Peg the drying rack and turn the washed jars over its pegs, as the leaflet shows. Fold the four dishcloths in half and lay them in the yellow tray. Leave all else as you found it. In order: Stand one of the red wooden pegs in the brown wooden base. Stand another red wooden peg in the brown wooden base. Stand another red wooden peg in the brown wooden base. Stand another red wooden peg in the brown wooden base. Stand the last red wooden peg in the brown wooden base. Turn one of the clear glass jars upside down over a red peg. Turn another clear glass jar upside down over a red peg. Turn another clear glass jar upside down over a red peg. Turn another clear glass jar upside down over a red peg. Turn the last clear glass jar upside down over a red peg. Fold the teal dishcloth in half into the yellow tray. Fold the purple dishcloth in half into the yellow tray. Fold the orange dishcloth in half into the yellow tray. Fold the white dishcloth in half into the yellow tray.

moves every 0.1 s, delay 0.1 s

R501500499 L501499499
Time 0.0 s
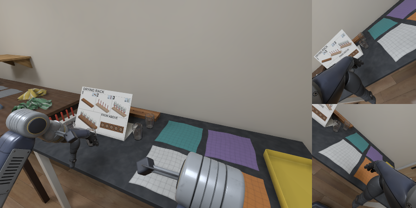C526 R522595306500600500536500593096t515488623i521606624m504606625r487607622l472604602e486598236 L430603352500600500465500406096t515512623i521394624m504394625r487393622l472396602e392604279 E521526

E510505
E535516
R500499498 E568531
L500499498 E596544
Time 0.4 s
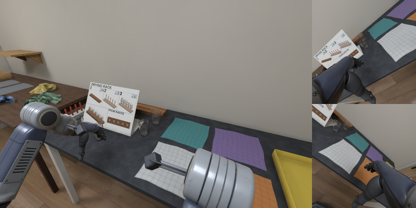C528 R528594304500600500543500590096t515488623i521606624m504606625r487607622l472604602e487597238 L441602357500600500457500410096t515512623i521394624m504394625r487393622l472396602e397603288 E525528

E609551
E603548
E578537
hold
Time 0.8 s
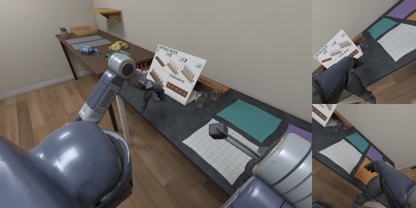C540 R559589286500600500578500563096t515488623i521606624m504606625r487607622l472604602e492592243 L503597371500600500422500437096t515512623i521394624m504394625r487393622l472396602e433599327 E551540

hold
hold
hold
hold
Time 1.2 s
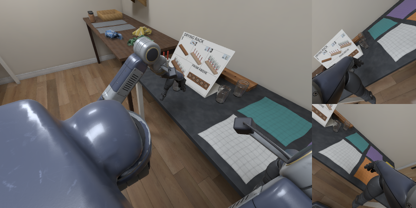C543 R564588279500600500584500554096t515488623i521606624m504606625r487607622l472604602e494591244 L517596370500600500416500445096t515512623i521394624m504394625r487393622l472396602e444597334 E557543

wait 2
R500499499 L500498499
R500496499e500497500 L500496499e500497500
R500491498e500492500 L500491499e500492499
R500487498e500487499 L499486498e500488499
R500483498e500484499 L499482498e500484499
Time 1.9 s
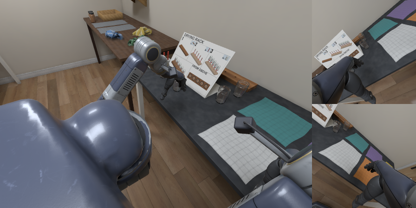C543 R565588279500600500584500554096t515488623i521606624m504606625r487607622l472604602e494591244 L518596370500600500416500446096t515512623i521394624m504394625r487393622l472396602e444597334 E557543

R499479498e500480500 L500479498e500480500
R499475499e500477502 L500475499e500477502
R500475499e500476502 L500474499e500477502
R500477498e500477501 L500476499e500478501
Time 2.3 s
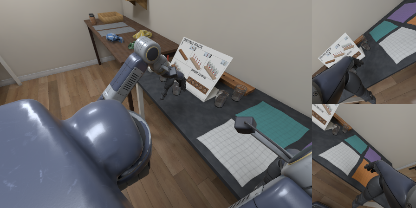C543 R565587279500600500584500554096t515488623i521606624m504606625r487607622l472604602e494590245 L518595370500600500416500446096t515512623i521394624m504394625r487393622l472396602e444597335 E557543

R500479498e500479500 L500478498e500480500
R500479499e500480500 L500479498e500480500
R500479499e500480500 L500479498e500480500
R499479498e500480500 L500478498e500480500
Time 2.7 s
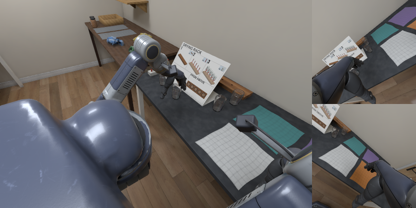C543 R565586279500600500584500554096t515488623i521606624m504606625r487607622l472604602e494590245 L518595370500600500416500446096t515512623i521394624m504394625r487393622l472396602e444596335 E557543

R499480498e500481500 L500479498e500481499
R500479498e500480500 L499479499e500480499
R500478498e500479500 L499478499e499479500
R500479499e500480500 L500479498e499480500
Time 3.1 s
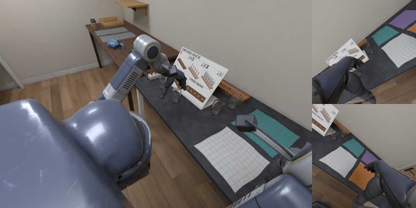C543 R565586279500600500584500554096t515488623i521606624m504606625r487607622l472604602e494590245 L518595370500600500416500446096t515512623i521394624m504394625r487393622l472396602e444596335 E557543

R500480499e500480500 L500479498e500481500
R500481498e500481499 L500480499e500481499
R499478498e500479500 L500478499e500479500
R499479498e499480500 L499479498e500480499
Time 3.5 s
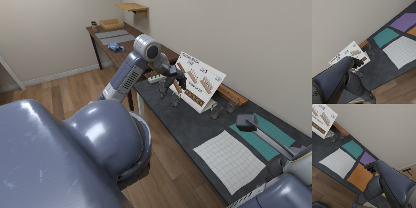C543 R565586279500600500584500554096t515488623i521606624m504606625r487607622l472604602e494590245 L518595370500600500416500446096t515512623i521394624m504394625r487393622l472396602e444596335 E557543

R500479498e500480500 L499479498e500480500
R500480498e500480500 L500479498e500481500
R500480499e500480500 L500479498e500480500
R500480499e500481499 L500480498e500481499
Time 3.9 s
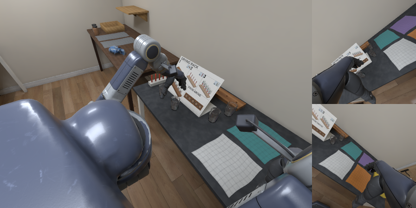C543 R565586279500600500584500554096t515488623i521606624m504606625r487607622l472604602e494590245 L518594370500600500416500446096t515512623i521394624m504394625r487393622l472396602e444596335 E557543

R499479498e500480499 L500479498e500480499
R499479498e499479499 L500478498e500479499
R500481498e499481498 L499480499e499481498
R500485498e500484497 L499485499e499484497
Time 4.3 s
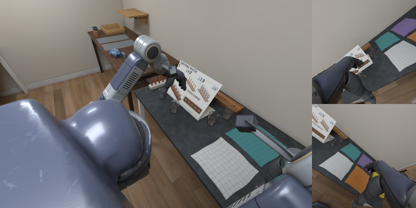C543 R565587279500600500584500554096t515488623i521606624m504606625r487607622l472604602e494590245 L518595370500600500416500446096t515512623i521394624m504394625r487393622l472396602e444597335 E557543

R499490498e500490498 L500490498e499489498
R499494498e500495500 L500494498
hold
R500498499
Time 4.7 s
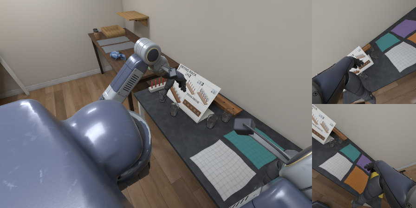C543 R565588279500600500584500554096t515488623i521606624m504606625r487607622l472604602e494591244 L518597370500600500416500446096t515512623i521394624m504394625r487393622l472396602e444598334 E557543

hold
hold
L499498498
R502499494
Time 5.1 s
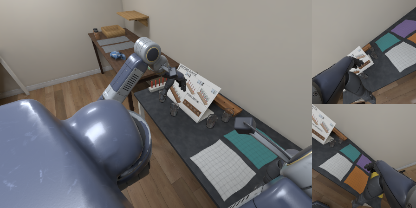C543 R565588279500600500584500554096t515488623i521606624m504606625r487607622l472604602e494591244 L518596370500600500416500446096t515512623i521394624m504394625r487393622l472396602e444597334 E557543

R507499487
R512500480
R515500475
R517499471
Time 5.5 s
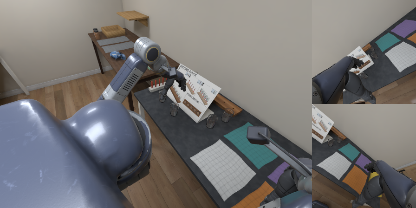C543 R569588273500600500584500554096t515488623i521606624m504606625r487607622l472604602e495591245 L518596370500600500416500446096t515512623i521394624m504394625r487393622l472396602e444597334 E557543

R519499468e509491511
R521499465e510485513
R523499463e510476516
R524500461e513469518
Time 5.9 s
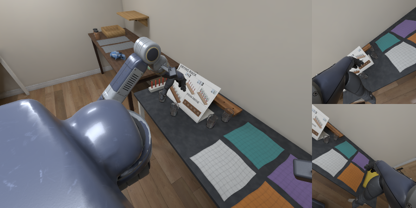C543 R577588259500600501584500554096t515488623i521606624m504606625r487607622l472604602e500587250 L518596370500600500416500446096t515512623i521394624m504394625r487393622l472396602e444597334 E557543

R525500459e517459519
R526499458e527459521
R525500458
R526500458e552466519
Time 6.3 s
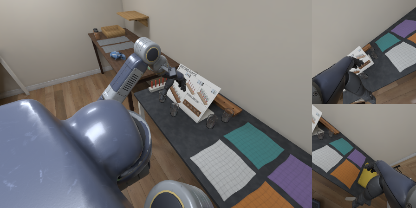C543 R589588242500600501584500554096t515488623i521606624m504606625r487607622l472604602e509570260 L518596370500600500416500446096t515512623i521394624m504394625r487393622l472396602e444597334 E557543

R526499458e554459512
R525499459e559466506
R524500460500500500500e566476499
R523500461e564481494
